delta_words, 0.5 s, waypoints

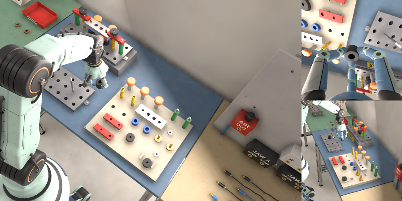R -70 981 637, 12 99 2, -63 7 77, 28, tips 0 -21 146, 19 12 146, -19 11 146. Base. Camera 1149, 14 86 50, 99 -16 0

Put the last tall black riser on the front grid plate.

R left 100 up 50 away 40 cw 12 close 15t500518492i476488487m525486485 B500500500
